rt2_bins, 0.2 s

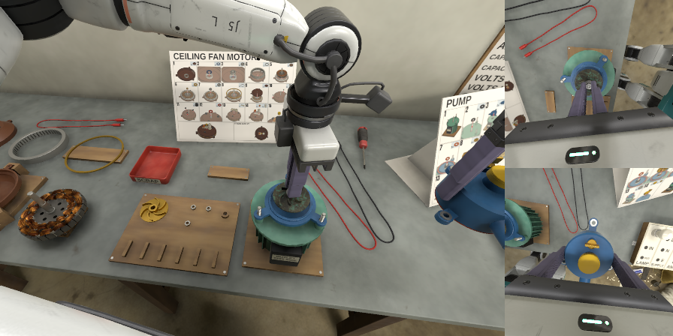R 450 -286 261, 0 0 -100, 15 -99 0, 108. L 428 14 206, 0 0 -100, -94 -35 0, 12. Base. Head 15 48. Camera 147 20 560, 65 18 -74, 26 -97 0

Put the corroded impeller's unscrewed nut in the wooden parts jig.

0 128 128 128 128 128 128 61 128 128 128 127 128 211 255 128 128 128 128 128
